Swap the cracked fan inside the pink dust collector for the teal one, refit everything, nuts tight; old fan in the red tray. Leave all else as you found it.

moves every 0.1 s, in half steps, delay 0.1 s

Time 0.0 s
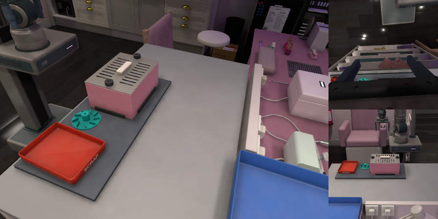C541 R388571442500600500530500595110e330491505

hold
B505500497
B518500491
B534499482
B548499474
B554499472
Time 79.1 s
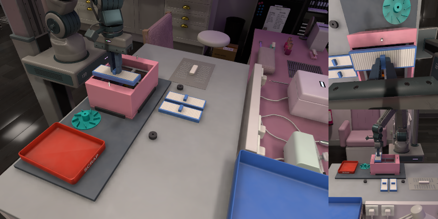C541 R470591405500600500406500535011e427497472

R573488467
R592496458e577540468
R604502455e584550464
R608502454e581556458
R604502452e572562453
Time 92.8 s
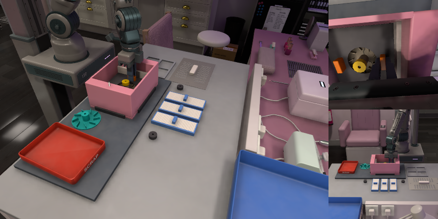C541 R479618430500600500534500594011e439500481

R500452500
R500434500
R500428500
R501424499
R500424500
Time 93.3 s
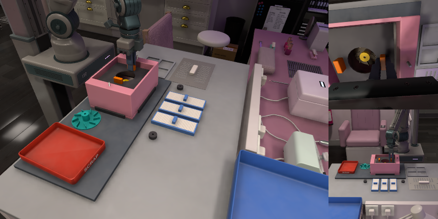C541 R479604430500600500534500594011e431497483

R505434513
R512448528
R524470556
R534488580
R541500597
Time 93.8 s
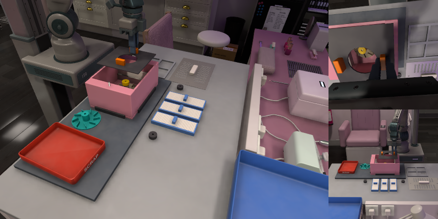C541 R482591439500600500534500594011e420493485

R542502604
R542502606
R544502605
R543502602e516504529
R541504599e521506533
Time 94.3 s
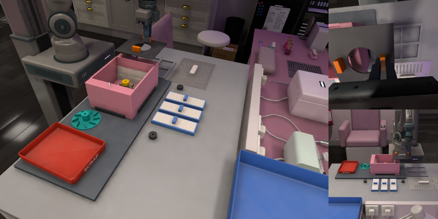C541 R495592468500600500534500594011e420493492

R535520585e526510530
R527542564
R522568552
R521588550
R520598549500498500500
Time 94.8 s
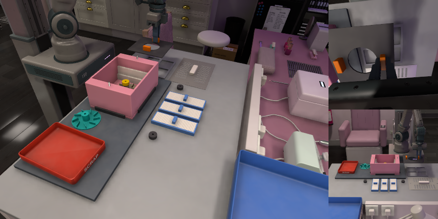C541 R502605486500600500534500594011e430497500

R518598545
R512592534
R508580518
R503556506
R500534500
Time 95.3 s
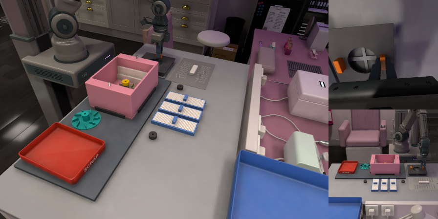C541 R505626494500600500533500594011e443504506

R497514500
hold
R500500500
hold
R500502500500500500514
hold
